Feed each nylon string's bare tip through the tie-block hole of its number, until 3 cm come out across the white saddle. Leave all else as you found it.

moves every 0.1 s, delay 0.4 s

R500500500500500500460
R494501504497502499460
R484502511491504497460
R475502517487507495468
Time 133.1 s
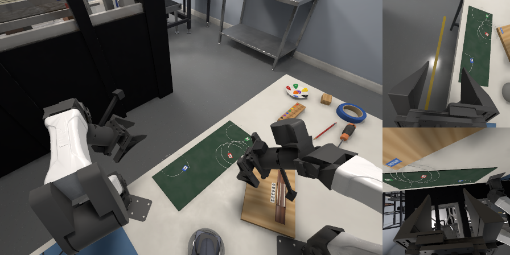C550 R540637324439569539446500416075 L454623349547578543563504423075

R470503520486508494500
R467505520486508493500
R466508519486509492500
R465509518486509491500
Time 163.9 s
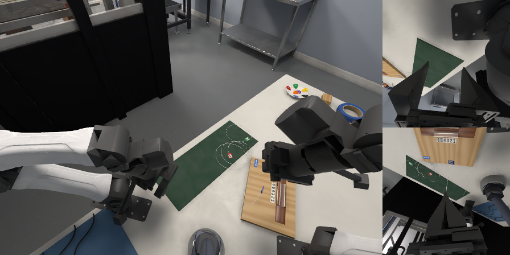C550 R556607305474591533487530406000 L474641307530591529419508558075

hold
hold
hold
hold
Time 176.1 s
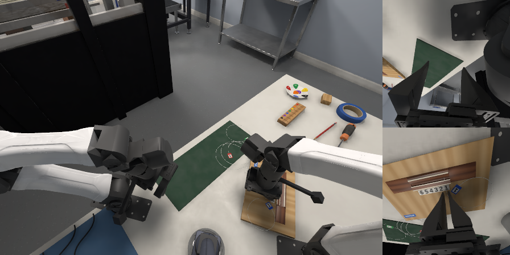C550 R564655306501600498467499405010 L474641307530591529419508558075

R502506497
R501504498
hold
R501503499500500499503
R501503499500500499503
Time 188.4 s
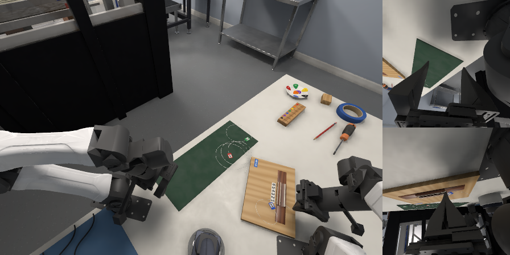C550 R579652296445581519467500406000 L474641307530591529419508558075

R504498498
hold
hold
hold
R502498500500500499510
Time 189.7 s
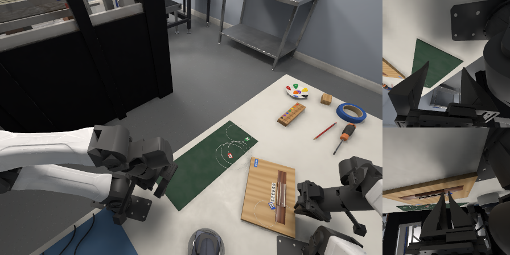C550 R580652295445582517468498405010 L474641307530591529419508558075

R495479537503514496500
R491486544505516496500
R488489549506518497500
R487492550506518499500
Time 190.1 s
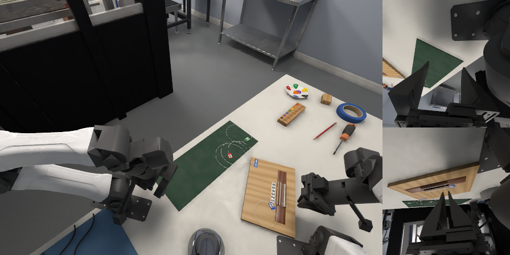C550 R580645299447582521463499407010 L474641307530591529419508558075

R487495551505518500500
R487498552502518499500
R488500552498518499500
R488502550495518499500
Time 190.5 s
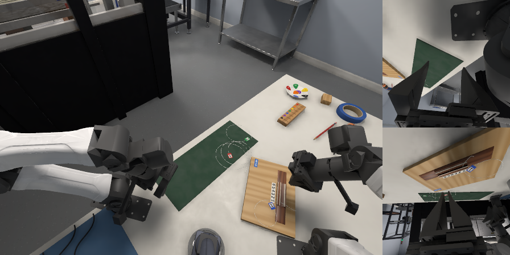C550 R577640316457583536443506418010 L474641307530591529419508558075

R489504545492516499500
R490505540489515498500
R491506538487514497500
R491507535486513497500
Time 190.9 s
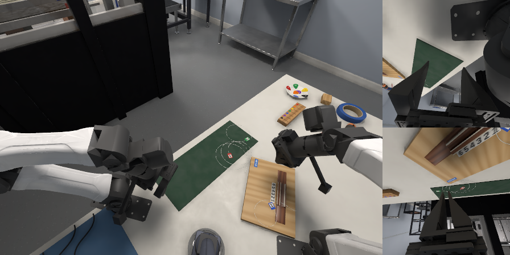C550 R572640335468583545425506434010 L474641307530591529419508558075

R492509533486512497500
R493509531485512496500
R493510531484512495500
R492511531485511495500
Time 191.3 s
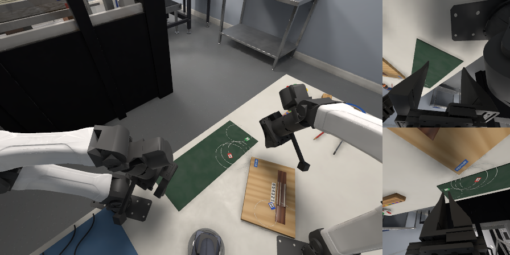C550 R568642351478590537413500450010 L474641307530591529419508558075

R492513530485511495500
R492516528486512495500
R492519527490512495500
R493522522494509496500
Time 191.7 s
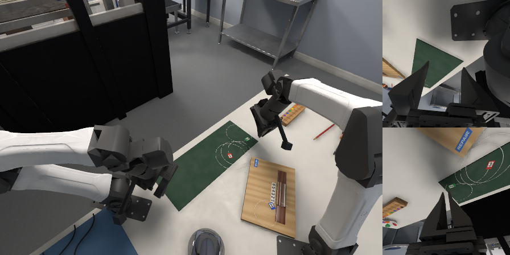C550 R565645364488597522406497465010 L474641307530591529419508558075

R496523517
R498519510
R498511504
hold
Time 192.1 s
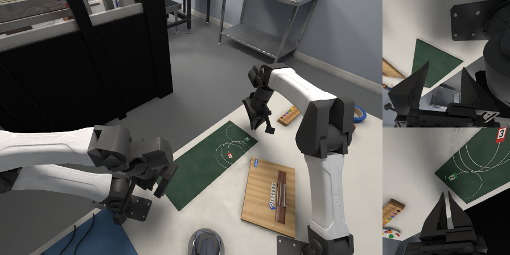C550 R562650376496599510402498480010 L474641307530591529419508558075

hold
hold
R501506500498501499500
R503509500497502499500
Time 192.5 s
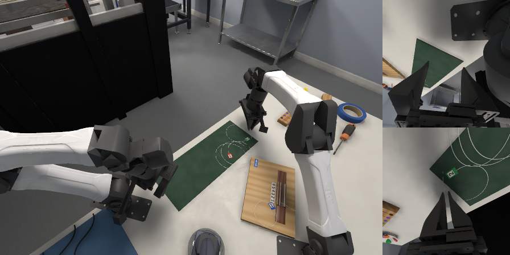C550 R562655379497600509402499482010 L474641307530591529419508558075

R503510498496501498500
R503510497496501498503
R503509499
R502507500499501499496
R502507500
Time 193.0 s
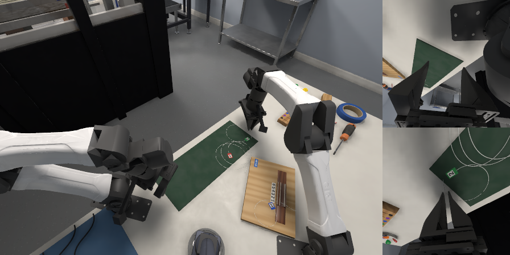C550 R562656380497600508402499482010 L474641307530591529419508558075

R502508500
hold
hold
R503506499499500499500
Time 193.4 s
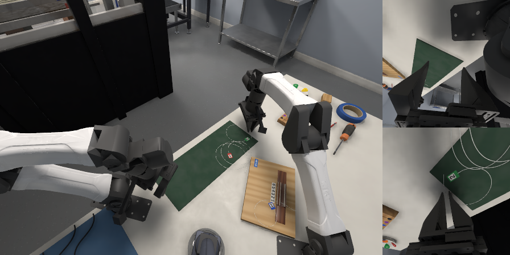C550 R563658379499600505402500483007 L474641307530591529419508558075

R504507498498500499500
R504508497
R504507497498500499500
hold
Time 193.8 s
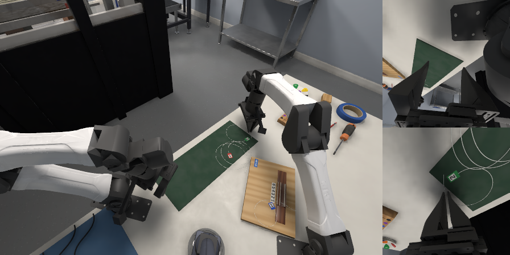C550 R563658379499600505402500483007 L474641307529591529419508558075

hold
R503505498498500499497
hold
R504505498
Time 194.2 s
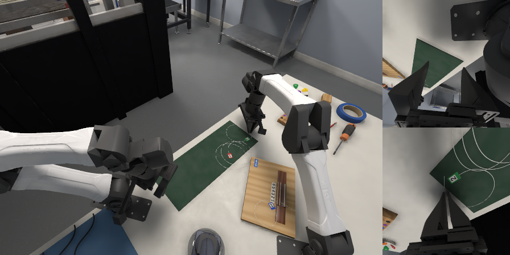C550 R563659379499600504402500483007 L474641307529591529419508558075

hold
hold
hold
R504501501500500499500
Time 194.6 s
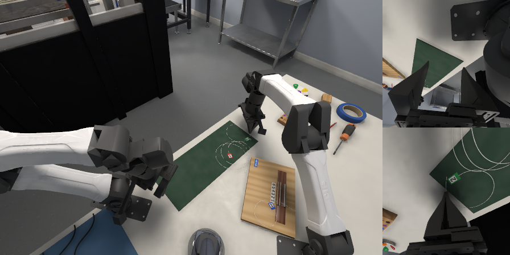C550 R563660378499600504402499483000 L474641307529591529419508558075

R504497503
R502493506502499501500
R501489510504497502500
R502481511508496503500
R503469513512496503500
R504460509513495503500
R503454506512495503500
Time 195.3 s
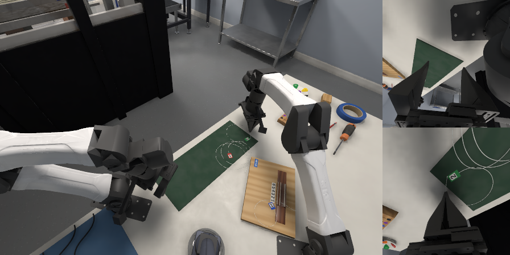C550 R563658380498600505402499482000 L474641307529591529419508558075

R502451501510495503500
R502451497508495503500
R502453493508494502500
R502456491509494502500
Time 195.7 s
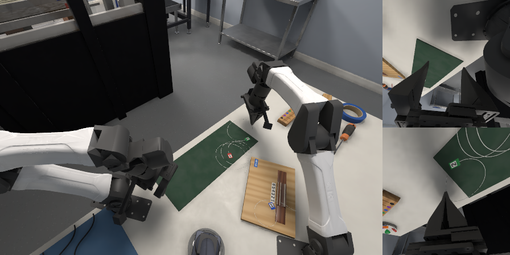C550 R564648383494598518403498476000 L474641307529591529419508558075

R501458489510495503500
R500462488509495503500
R500470489508496502500
R501478491506497502500
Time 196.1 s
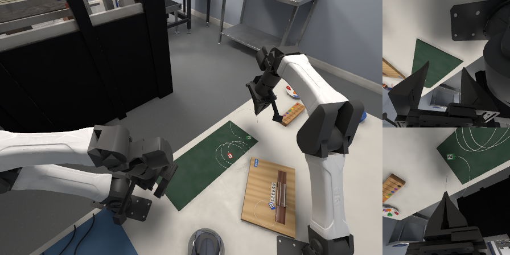C550 R564632382490596527405499469000 L474641307529591529419508558075

R502487494
hold
hold
hold
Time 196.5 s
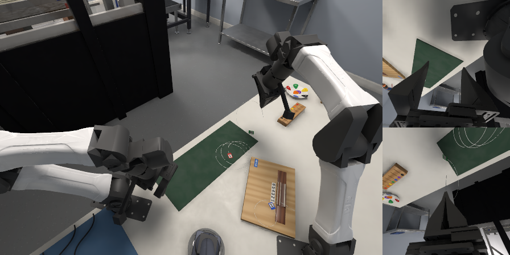C550 R564620378485592536407499464000 L474641307529591529419508558075

hold
hold
hold
hold
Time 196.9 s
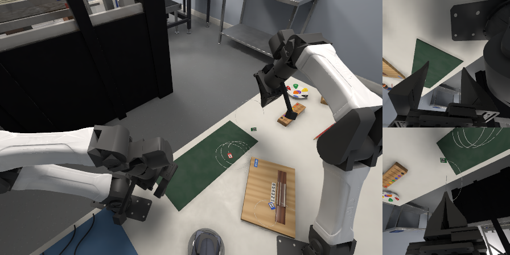C550 R564618377484592537407499463000 L474641307529591529419508558075

hold
hold
hold
hold
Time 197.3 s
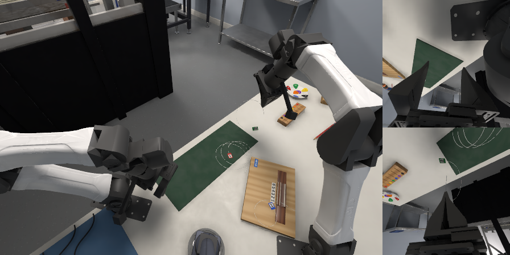C550 R564618377484592537407499463000 L474641307529591529419508558075

hold
hold
hold
hold
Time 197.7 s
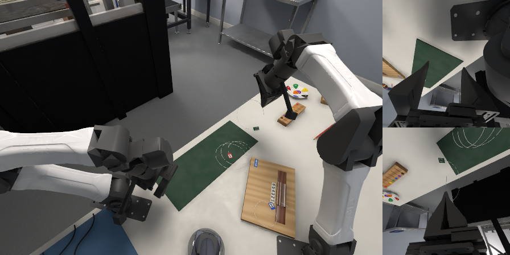C550 R564618377484592537407499463000 L474641307529591529419508558075

hold
hold
hold
hold
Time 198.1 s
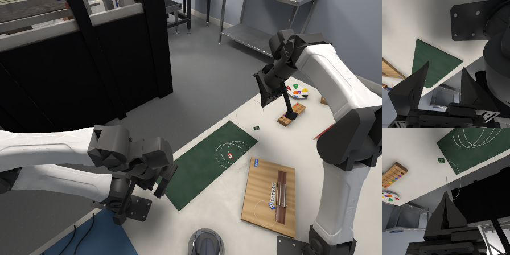C550 R564618377484592537407499463000 L474641307529591529419508558075

hold
hold
hold
hold
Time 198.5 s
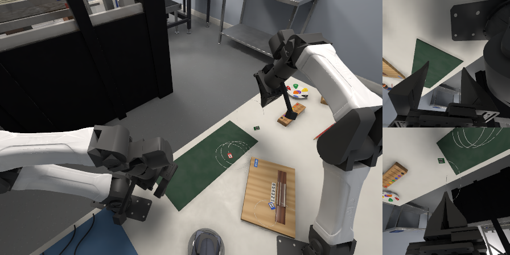C550 R564618377484592537407499463000 L474641307529591529419508558075

hold
hold
hold
hold
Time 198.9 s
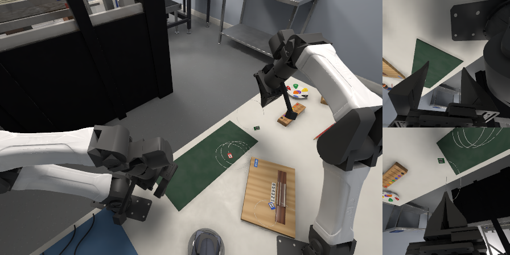C550 R564618377484592537407499463000 L474641307529591529419508558075

hold
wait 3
R499496491501496500500
R497496482500492499500
R498495471499488498500
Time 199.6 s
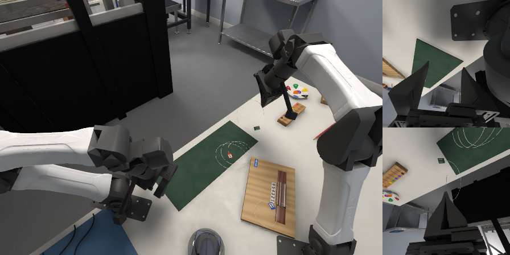C550 R564618377484592537407499463000 L474641307529591529419508558075

R496493462499485497500
R495492453498482496500
R495492450497481496500
R497493449496481496500
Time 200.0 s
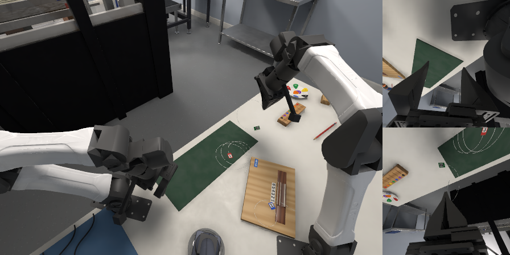C550 R564618373484592535409500458000 L474641307529591529419508558075

R498494448496481496500
R498493449499482495500
R498493449501482495500
R498494449502482496500
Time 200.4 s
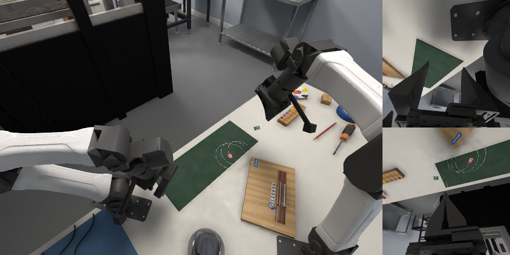C550 R563616355482594527422503438000 L474641307529591529419508558075

R499496449502482496500
R498499450504482496500
R496503453505482497500
R496509458503484497500
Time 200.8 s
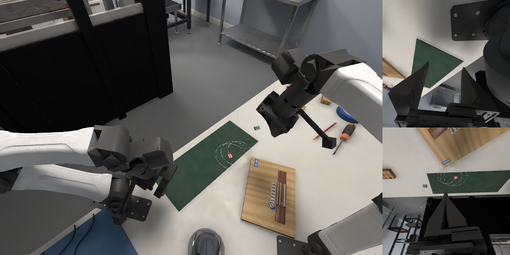C550 R562613337481596522439506421000 L474641307529591529419508558075

R496515464500485496500
R495522469494486493500
R493526472490486491500
R494528480489487491500
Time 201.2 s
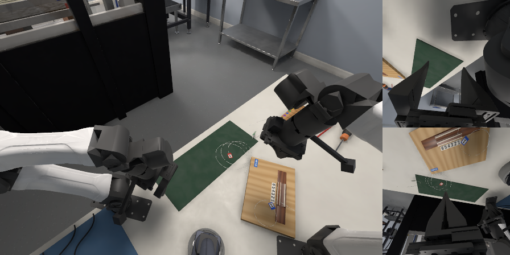C550 R561613318479595522460513409000 L474641307529591529419508558075

R495529487490488492500
R495532493492488493500
R495533498495488495500
R496535503
